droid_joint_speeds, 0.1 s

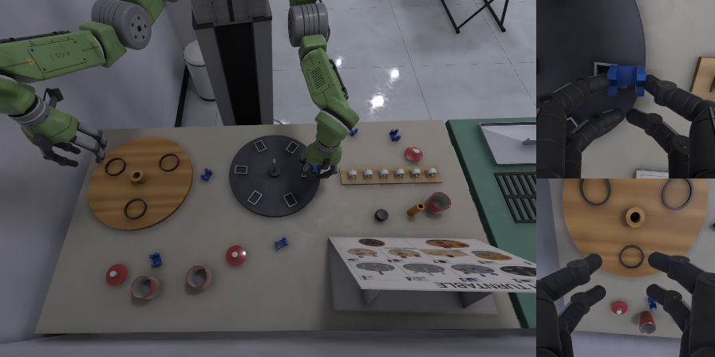R joints 30 -19 90 45 111 158 -9, 434 -400 239, 0 0 -100, 0 100 0, 44, tips 18 -30 147, 18 30 146, -18 30 146, -18 -30 146. L joints 0 -19 67 46 144 116 44, 484 188 58, 0 -4 -100, 13 99 -4, 28, tips 18 23 146, 18 -22 146, -18 -9 142, -18 9 142. Torso joints 780. Base. Camera 826 8 774, -43 4 -90, 15 99 -3

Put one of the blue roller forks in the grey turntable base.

[0.00, 0.00, 0.00, 0.00, 0.00, 0.00, 0.00, 0.65, 0.000, 0.000, 0.000, 0.000, 0.000, 0.000, 0.000, 0.000, 0.000, 0.000, 0.000, 0.000, -0.08, 0.04, -0.03, -0.04, 0.00, -0.01, -0.11, 0.89, 0.000, 0.010, 0.001, 0.000, 0.000, 0.000, 0.000, -0.015, 0.005, 0.000, 0.000, 0.000, 0.000, 0.000, 0.000, 0.00]
